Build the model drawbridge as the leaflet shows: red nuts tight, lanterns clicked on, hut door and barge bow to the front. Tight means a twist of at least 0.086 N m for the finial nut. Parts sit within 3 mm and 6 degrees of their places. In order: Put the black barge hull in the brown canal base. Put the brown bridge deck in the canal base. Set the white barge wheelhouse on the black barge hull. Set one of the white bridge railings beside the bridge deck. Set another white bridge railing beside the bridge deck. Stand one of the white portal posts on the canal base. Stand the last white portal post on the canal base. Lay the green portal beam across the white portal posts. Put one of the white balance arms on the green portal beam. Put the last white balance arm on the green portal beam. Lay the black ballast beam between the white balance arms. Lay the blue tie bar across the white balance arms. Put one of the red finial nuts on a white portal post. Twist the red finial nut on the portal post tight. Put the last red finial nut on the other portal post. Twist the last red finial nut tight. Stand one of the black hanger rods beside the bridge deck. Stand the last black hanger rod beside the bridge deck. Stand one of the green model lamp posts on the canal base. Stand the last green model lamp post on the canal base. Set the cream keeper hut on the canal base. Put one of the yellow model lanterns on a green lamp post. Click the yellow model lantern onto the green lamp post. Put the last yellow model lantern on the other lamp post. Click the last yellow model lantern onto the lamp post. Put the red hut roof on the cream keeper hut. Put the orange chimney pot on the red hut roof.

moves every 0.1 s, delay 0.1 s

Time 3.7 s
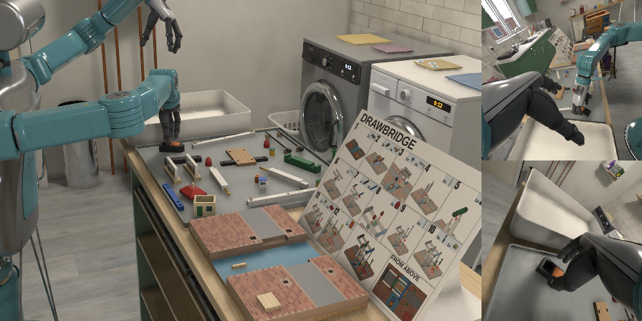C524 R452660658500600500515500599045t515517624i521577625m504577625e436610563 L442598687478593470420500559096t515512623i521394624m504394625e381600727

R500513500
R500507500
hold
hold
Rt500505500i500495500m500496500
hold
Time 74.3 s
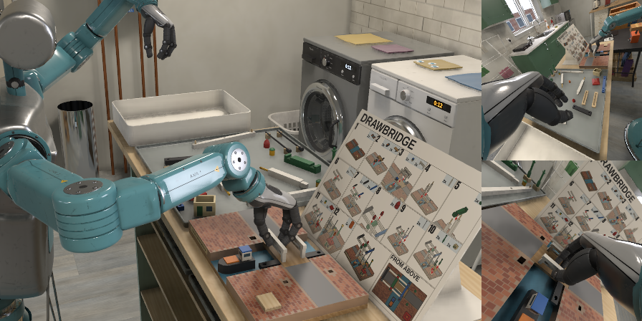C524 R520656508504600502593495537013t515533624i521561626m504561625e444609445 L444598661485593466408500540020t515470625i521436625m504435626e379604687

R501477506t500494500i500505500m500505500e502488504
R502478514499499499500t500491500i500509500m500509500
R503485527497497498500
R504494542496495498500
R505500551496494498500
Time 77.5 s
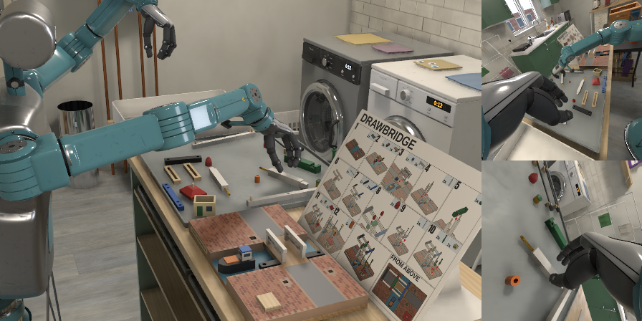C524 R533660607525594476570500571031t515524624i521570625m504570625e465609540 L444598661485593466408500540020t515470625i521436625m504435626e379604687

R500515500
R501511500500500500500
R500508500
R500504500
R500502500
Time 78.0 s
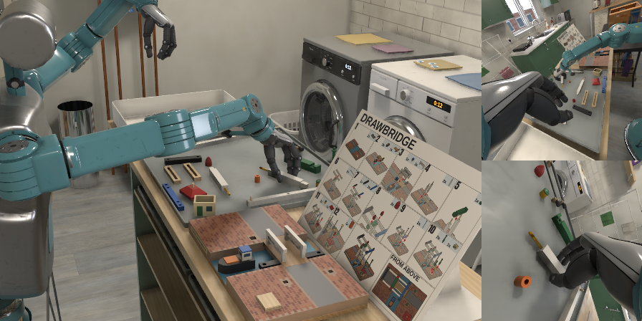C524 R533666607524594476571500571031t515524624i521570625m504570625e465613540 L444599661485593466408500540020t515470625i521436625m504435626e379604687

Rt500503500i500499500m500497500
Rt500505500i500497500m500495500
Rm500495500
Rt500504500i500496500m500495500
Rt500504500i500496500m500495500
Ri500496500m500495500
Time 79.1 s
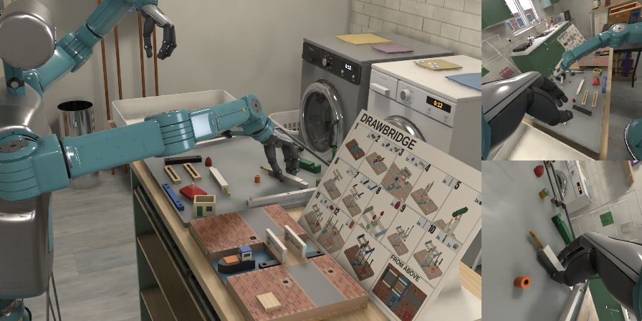C524 R533666607524594476571500571018t515530624i521563626m504562625e465613540 L444599661485593466408500540020t515470625i521436625m504435626e379604687

Ri500494500
Ri500493499
Rt500505499i500496498m500499500
Rt501512497i500494497m500497499
Rt502518495i499491496m500496498
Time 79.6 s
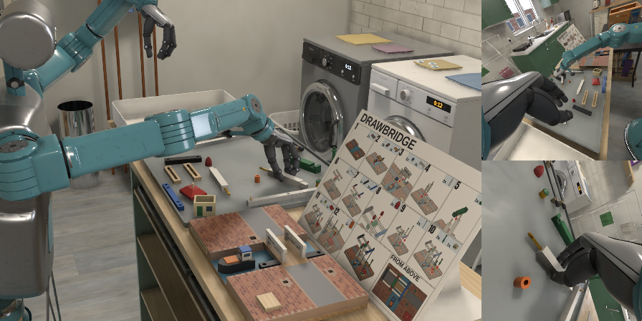C524 R533666607524594476571500571016t515529624i521559626m504561625e465613540 L444599661485593466408500540020t515470625i521436625m504435626e379604687

R499501499
R499496499i499489496m500496498
R500490500
R501486500t501510497i500492497m500497499
R500488500
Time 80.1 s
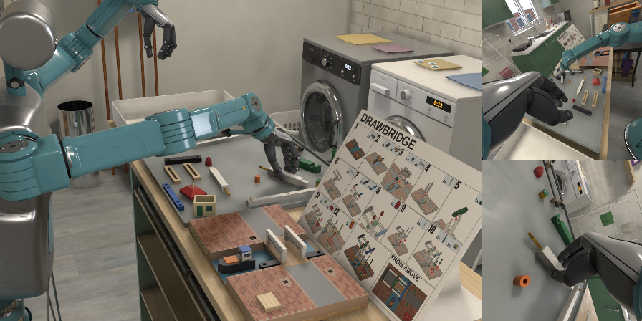C524 R533664607524594476571500571013t515532624i521559625m504560624e465612540 L444599661485593466408500540020t515470625i521436625m504435626e379604687

R500493500
Ri500492498
hold
hold
hold
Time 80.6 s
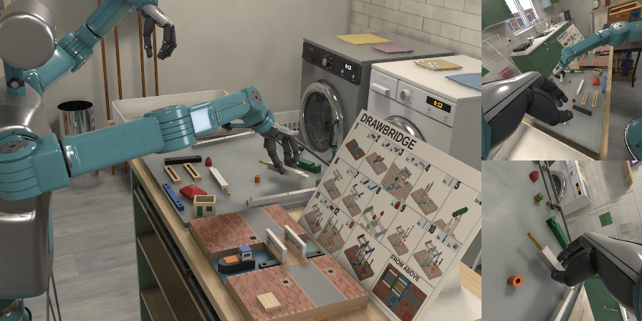C524 R533661607524594476571500571014t515531624i521559626m504561625e465610540 L444598661485593466408500540020t515470625i521436625m504435626e379604687

R500488499
R500475497502500501500
R500470489505501503500
R501474480508503506500
R502482472512504509500e514486457
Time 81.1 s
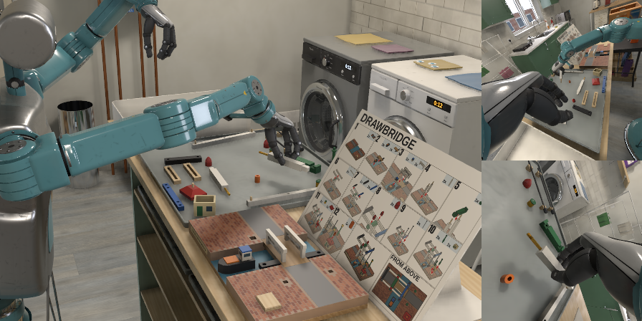C524 R532652605522595479571499571014t515531624i522559626m504561625e466606536 L444598661485593465408500540020t515470625i521436625m504435626e379604687

R501489468515504510500t502512497i499491497
R500493465515504511500t502514496m501496499
R501494465515504511500t502515495i499489496
R501495466515504511500
R501495466515504511500t502512497i499491497
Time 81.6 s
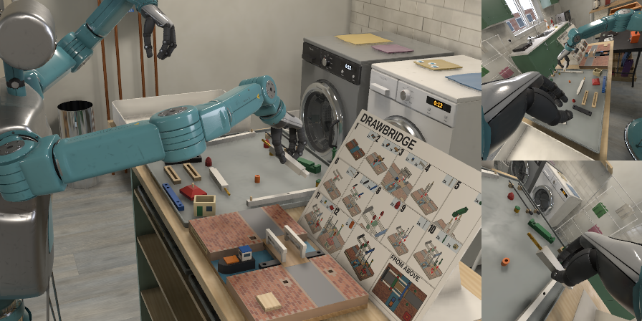C524 R532646589504600504577494564013t515531624i521559626m504561625e472603510 L444598661485593465408500540020t515470625i521436625m504435626e379604687

R501495466515504511500t502514496i499490496
R500495466515504511500i499489496m500495498e497509460
R500494466516504511500t502513496i500491497m500496498e494510460
R501495466515504511500t502511497i500492498m500497499e492513463
R501496466515504511500t502513496i499491497e492514467
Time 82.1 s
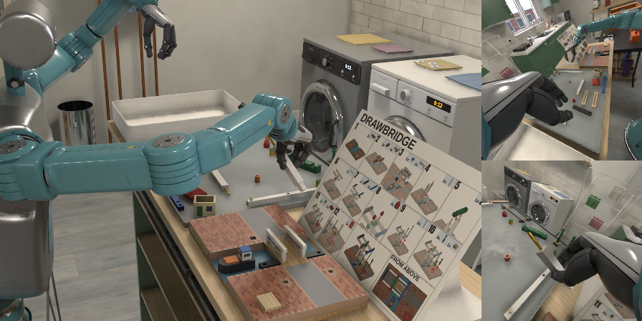C524 R531642571487593533583492556013t515531624i521559625m504560625e471608486 L444598661485593465408500540020t515470625i521436625m504435626e379604687

R501496466515504511500t502511497i499492497
R500495466515504510500t502510497
R500495466515504510500
R500496466515504511500
R500496467515504511500
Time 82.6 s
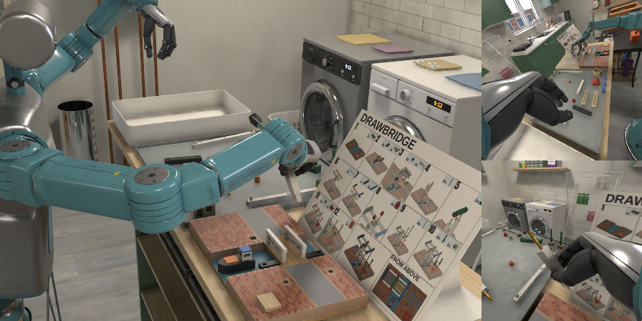C524 R530639554474576559588493547014t515531624i521559625m504560625e465616469 L444598661485593465408500540020t515470625i521436625m504435626e379604687

R500496467515504511500
R500497467515504511500t501512497
R500497467515504510500t501511497i500493498
R500498468515504510500
R499504472513503509500
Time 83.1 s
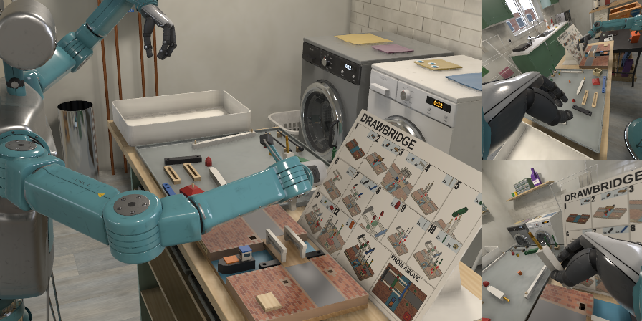C524 R530636536468550580592498538013t515531624i521559625m504560625e458623458 L444599661485593466408500540020t515470625i521436625m504435626e379604687

R499512478510503507500
R500516488506502504500
R500516496
R500513500
R500510501e500508502
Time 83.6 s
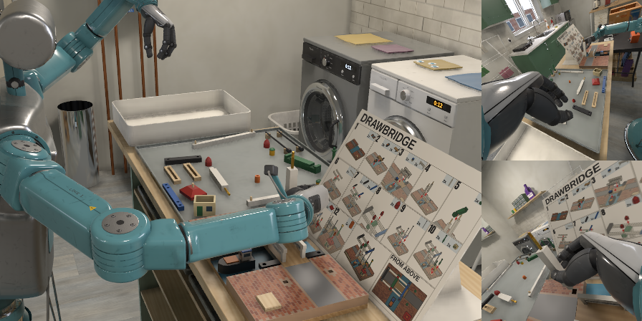C524 R529641527467533588594502534014t515531624i522559626m504560625e454628454 L444599661485593466408500540020t515470625i521436625m504435626e379604687

Re501507502
hold
R500500500
hold
hold
R500502499
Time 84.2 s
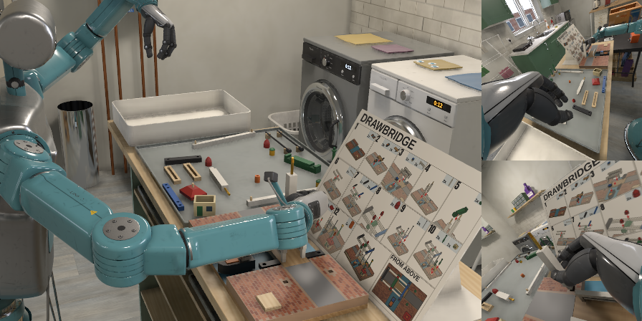C524 R529644527467533588594502534014t515531624i522559626m504560625e454630455 L444599661485593466408500540020t515470625i521436625m504435626e379604687

R500503499500500499500
R500504500
R500505500e499507501
R500507500e499509502
R500508500e500507502
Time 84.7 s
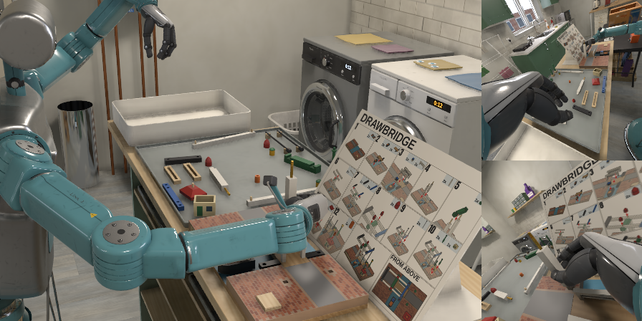C524 R529646527467534588594501534014t515531624i522559626m504560625e454632455 L444599661485593466408500540020t515470625i521436625m504435626e379604687

R500507500e500506501
R500507500e500506501
R500506500
R499505500
hold
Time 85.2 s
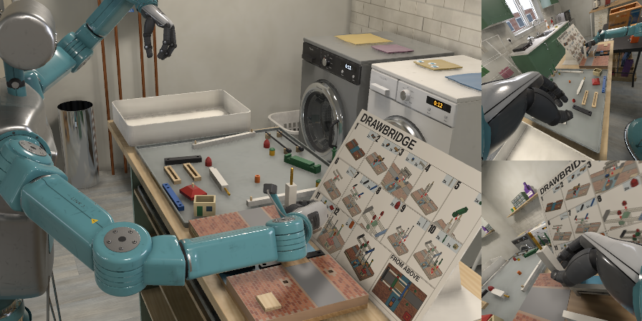C524 R529650527467534588594501534014t515531624i522559626m504560625e454635456 L444598661485593466408500540020t515470625i521436625m504435626e379604687

hold
Rt502512497i499492497m500496498
Rt502514496i499491497
R500501500t502515495i499490496m500495497
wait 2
Rt501507498i499495498m500497499 L504493494502498500500t500505500i500495500m500496500
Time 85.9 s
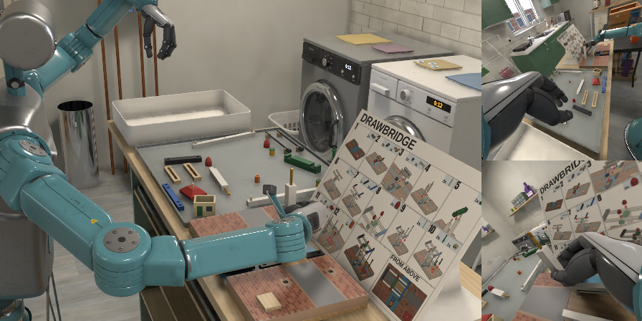C524 R529650527467534588594501534013t516532624i522559625m504560624e454635456 L444599661485593466408500540020t515470625i521436625m504435626e379604687

Rt500499500i500500501m500500501 L510490487505496500500t500506500i500494500m500495500
Ri500501500m500501500 L518504476508493500500
Rt500499500i500501500m500502500 L524523469511489500500i500498500
Rt500498500i500502500m500502500 L526532465512488499500
Rt500497500i500503500m500503500 L527534463513488499500
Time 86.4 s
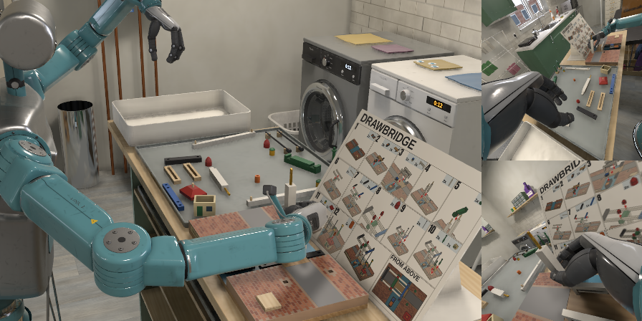C524 R529650527467534588594501534016t516530624i522561626m504562625e453635455 L451601652488596475405496530031t515476625i521430625m504431626e383603685

Rt500497500 L527534463513488499500e521499490
Rt500499500i500505500m500502500 L527533464513488499500e524497487
Rm500502500 L527533464512488499500e529494482
Ri500502499 L528534463512488499500
Rt499500500 L528534463513488499500
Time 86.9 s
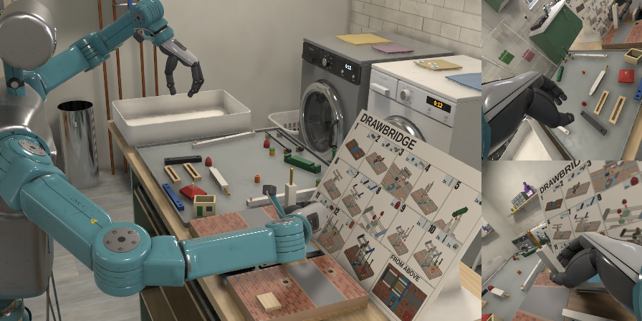C524 R529650527467534588594501534024t516527624i522566626m504565625e453635456 L465620633493600497400493506031t515476625i521430625m504430626e395602679

R501499498t499497500i500503499m500503500 L527534463513488499500
R504497491i499503500m500503500 L528534464513488499500
R506492485 L528535464513488500500
R506485485 L528535464513488500500
R504477488 L526534466512489499500
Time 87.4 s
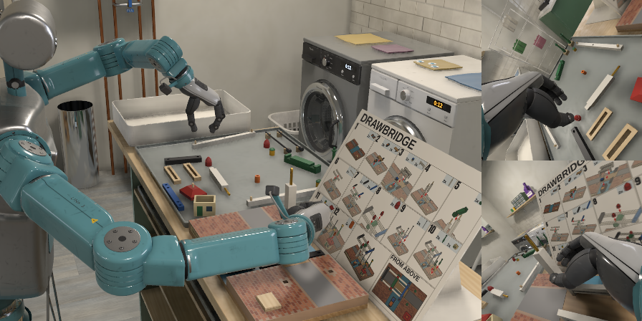C524 R531648523467534588594501534029t515525624i521569625m504569625e454635456 L480638613492598520402495482031t515476625i521430625m504430626e417602657

R502464494 L519534475509492499500e521510457
R500453499499499500500 L511534486505495499500e512512474
R494449503497496497500 L505528495502498500500
R489453505495493494500 L502521499
R484464506493491492500 L500510500
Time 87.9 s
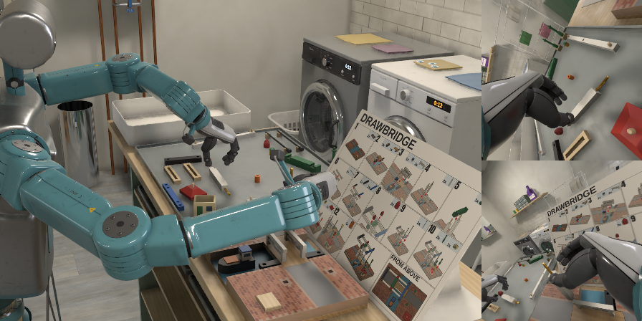C524 R531628521466536587593500537030t515524624i521569625m504569625e456627456 L489656602489594532405500468031t515476625i521430625m504430626e427608638

R481476507491489491500
R480483508490487491500
R480485509490487490500
R479486508490488490500
R479485508491488490500
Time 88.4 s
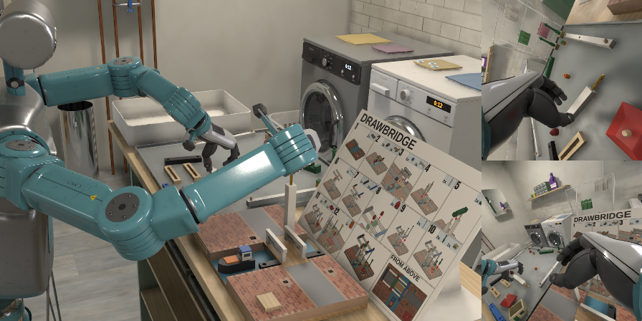C524 R520615524457556571583494556030t515524624i521569625m504569625e458620459 L489658602489594532405500469031t515476625i521430625m504430626e427609638

R479485508491487490500
R479485509490487491500e504485507
R479486508490488491500
R479485508491488490500
R479486509490487490500
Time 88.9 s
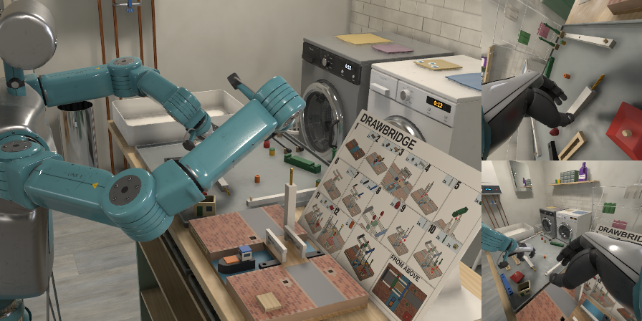C524 R509608528455575548566492574030t515524624i521569625m504569625e461613462 L489658602489594532405499469031t515476625i521430625m504430626e427609638

R478486509490487490500
R478486509490488491500
R479486507491488491500
R483488506492490492500
R487491505494493494500
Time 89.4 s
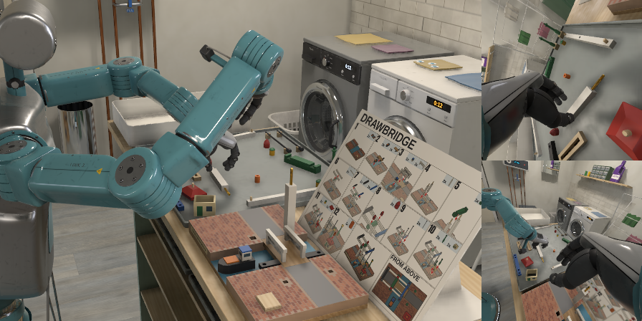C524 R497601531462590522546497589030t515524624i521569625m504569625e463606467 L489658602489594532405500469031t515476625i521430625m504430626e427609638

R493496503497496497500
hold
R500500500
hold
L500501500
L501506499501500499500
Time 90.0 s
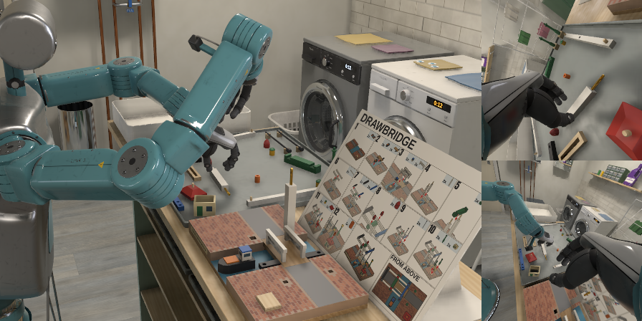C524 R494599533466593515540500592030t515524624i521569625m504569625e464604469 L489658602489594532405499469031t515476625i521430625m504430626e427609638

L501512499
L501515499
L500514499
L500512499
L500508500
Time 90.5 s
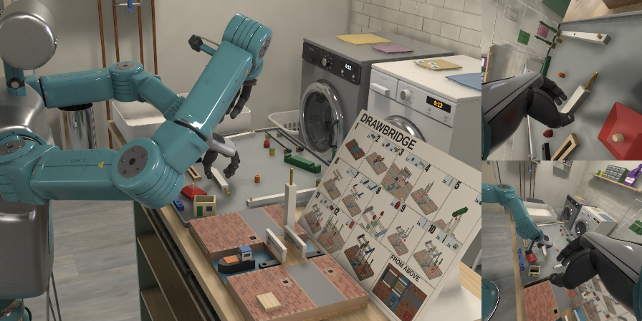C524 R494599533466593515540500592030t515524624i521569625m504569625e464604469 L489664602490594533405500469031t515476625i521430625m504430626e427613638

L500504500
hold
L500501500t501496500i500503500m500503500
Lt501493500i500505500m500506500
Li500505500
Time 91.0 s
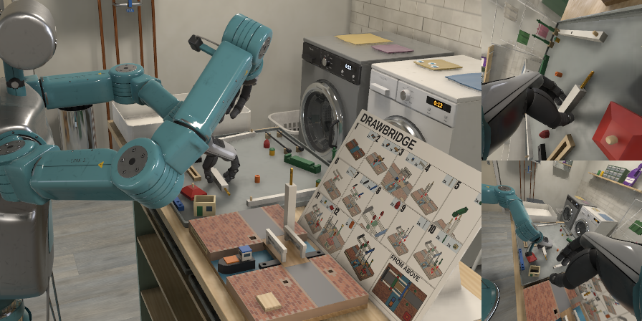C524 R494599533466593515540500592030t515524624i521569625m504569625e464604469 L489666602490594533405501469028t515474625i521431626m504432626e427614638

Lt500495500i500506500m500506500
Lt500495500i500506500m500506500
Lt500495500i500506500m500506500
Lt500500499i501507499m500501499
Li501507499
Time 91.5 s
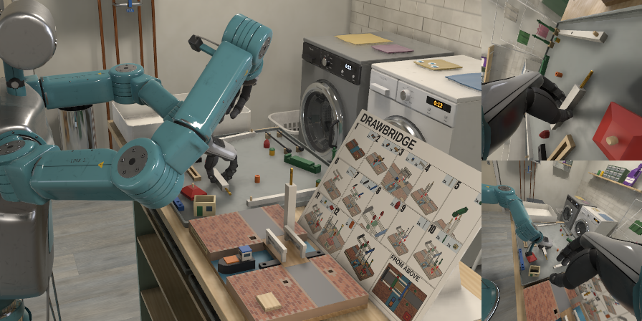C524 R494599533466593515540500592030t515524624i521569625m504569625e464604469 L489666602490594533405501469015t515468625i521438626m504439626e427614638

Lt500493498i500504499m500504499
Lt501485497i499505498m500506499
Lt502480495i499508497m501507498
Lt502481494i499510496
L500500500m501507497
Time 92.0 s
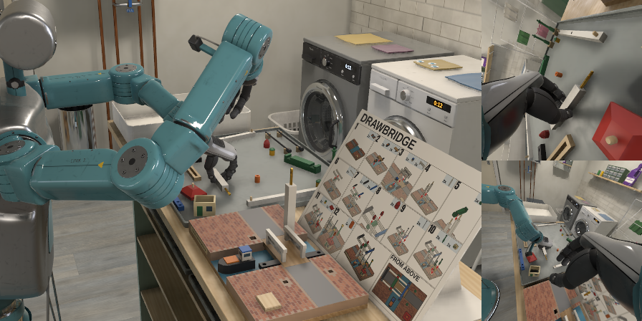C524 R494599533466593515540500592030t515524624i521569625m504569625e464604469 L489666602490594533405501469013t516467625i521440626m504440626e427614638

L500496500t501482494
L500490500t501485495i500509497
L500487501t500487497i500507498m500506498
L500488500t500487496
L500492500
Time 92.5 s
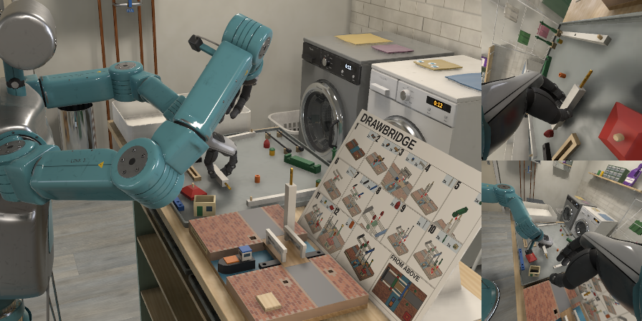C524 R494599533466593515540500592030t515524624i521569625m504569625e464604469 L489662602490594533405501469013t516468625i521439626m504440626e427612638

hold
hold
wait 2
L496489498e499491500
L490479496e498486501
L476478490e496486505
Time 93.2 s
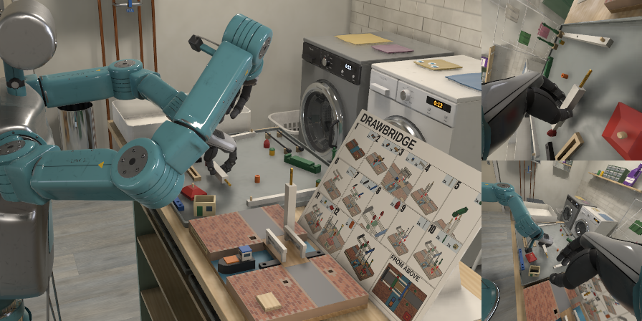C524 R494599533466593515540500592030t515524624i521569625m504569625e464604469 L488659602490594533405501469013t516467625i521439626m504439626e427610638

L463483484e495482505
L456487482t501486496i500508497m500506497e493471502
L455489481t501485495i500509497m500507497e492463495
L461491484t501483495i500510497e491463492
L470494488t501482494i499511497m500507497e491470492
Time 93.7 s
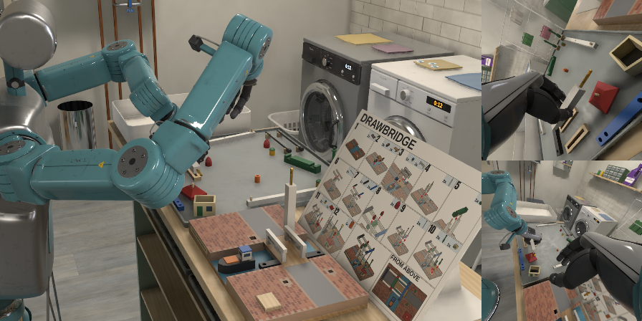C524 R494599533466593515540500592030t515524624i521569625m504569625e464604469 L469650594491594533405501469013t516467625i521439625m504440626e424597639

L484497494e494481494
L495499498t500485495i499509497e498494498
Lt500486496i500508497m501506498e500499498
Lt500487496
hold
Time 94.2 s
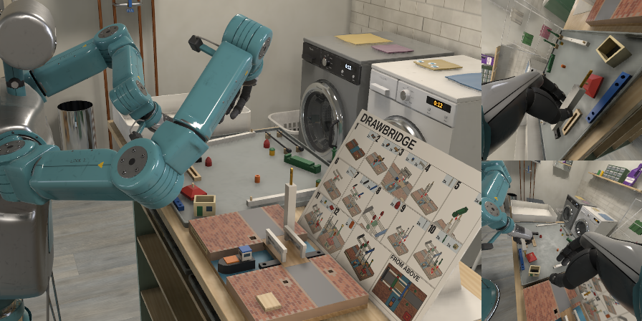C524 R494599533466593515540500592030t515524624i521569625m504569625e464604469 L461649591490594533405501469013t516467625i521439626m504440626e421588636

hold
hold
L500500499
L500500499
hold
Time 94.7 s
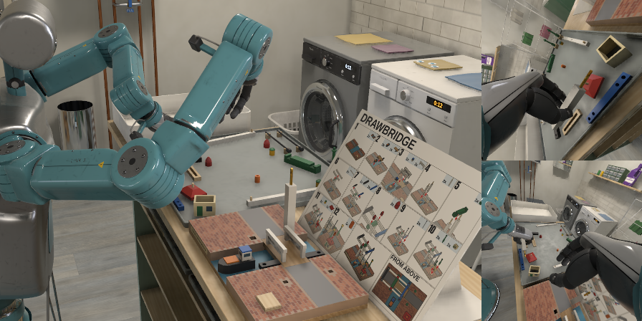C524 R494599533466593515540500592030t515524624i521569625m504569625e464604469 L461648591490594533405501469013t516468625i522440626m504440626e421588636

hold
B501497500
B502489500
B505478500
B508467500
B510458499
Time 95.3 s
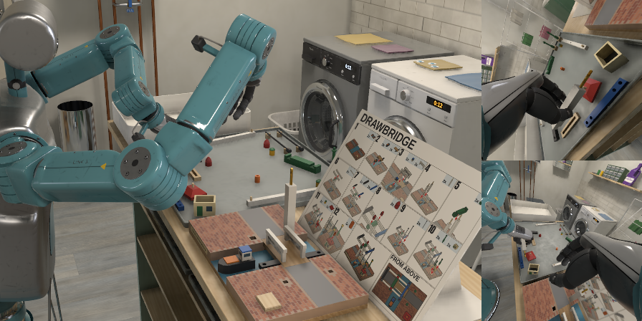C524 R496598529466593515540500592030t515524624i521569625m504569625e466604465 L464648587490594533405501469013t516468625i522440626m504440626e424588632

B512450499
B513445500
B514441500
B514439500
B514439499
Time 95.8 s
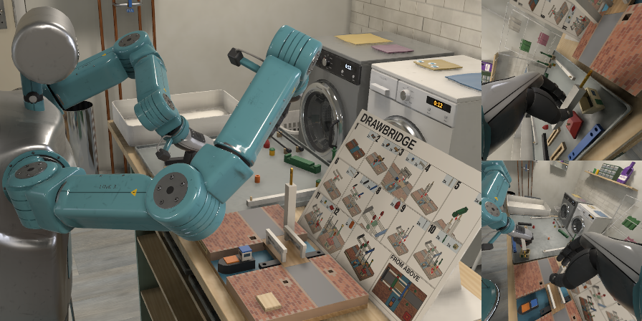C524 R513599504466593515540500592030t515524624i521569625m504569625e483604441 L481648562490594533405501469013t516468625i522440626m504440626e441588608

B514441499
B513446500
B512453500
B510461500
B507470500
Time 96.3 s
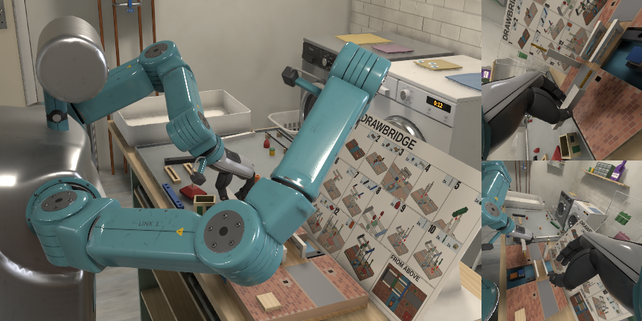C524 R532599477466593515540500591030t515524624i521569625m504569625e501604414 L500649535490594533405501469013t516468625i522440626m504440626e460588581

B504480500
B502491500
hold
hold
hold
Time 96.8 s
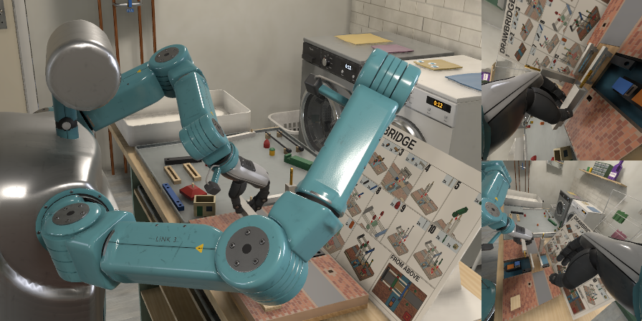C524 R538599469466593515540500591030t515524624i521569625m504569625e507604406 L505648527490594533405501469013t516468625i522440626m504440626e465588573

hold
hold
L500500500
hold
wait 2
L500495500496500498500
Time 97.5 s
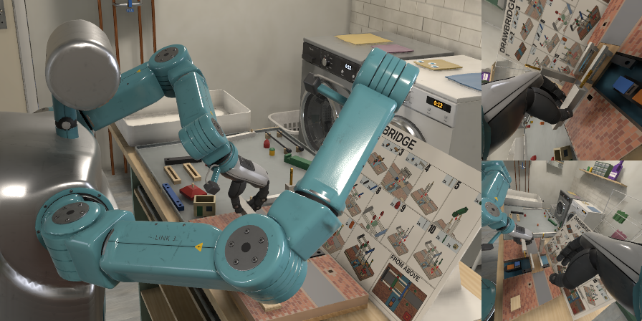C524 R538599469466593515540500591030t515524624i521569625m504569625e507604406 L505648527490594533405501469013t516468625i522440626m504440626e465588573

L500491500491500496500
L500491501487500495500
L501494501484500494500
L501496501482499493500t501487496i499507498m500506497
L500497501482499493500
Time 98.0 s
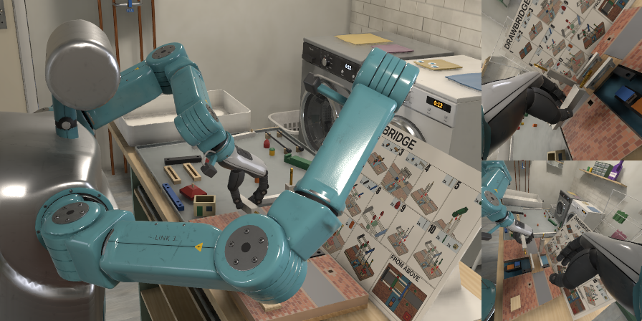C524 R538599469466593515540500591030t515524624i521569625m504569625e507604406 L505645527497599515405502469013t516468625i522440626m504440626e462589582

L500497501482500493500
L500497501482500493500
L500497500482500493500e486512526
L501497500482500493500
L501497501482499493500
